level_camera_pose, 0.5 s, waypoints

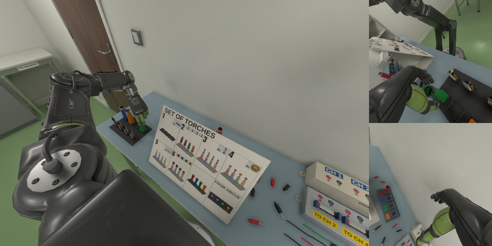R 390 91 206, 0 100 -1, 14 1 99, 96, tips 15 -12 123, 21 106 124, 4 106 125, -13 107 122, -28 104 102. L -245 529 510, 0 100 0, -53 0 85, 42, tips 15 -18 125, 24 -75 125, 6 -75 125, -10 -40 66, -22 -39 60. Base. Head 38 47. Camera 622, 0 73 68, 100 0 0
R597523302500600499514501599096t500500500i500500500m500500500r500500500l500500500 L439632377500600500447500585042t500500500i500500500m500500500r500500500l500500500 B500500500 E500500

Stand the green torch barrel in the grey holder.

R598523302500600499514501599096 L439632378500600500447500585009t501474495i500515498m500515497r500500498l501499498
